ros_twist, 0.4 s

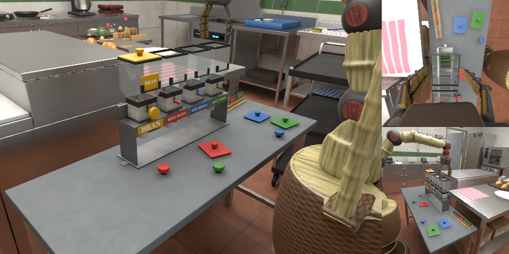R 645 -102 389, 0 -1 -100, -100 -10 0, 98. Base. Camera -149 815 566, 64 -64 -43, -70 -72 3

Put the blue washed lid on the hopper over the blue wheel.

twist: {linear: {x: -0.052, y: -0.130, z: 0.073}, angular: {x: 0.00, y: 0.02, z: 0.41}}
gripper: {position: 0.048}
cmd_vel: {linear: {x: 0.000, y: 0.000}, angular: {z: 0.000}}
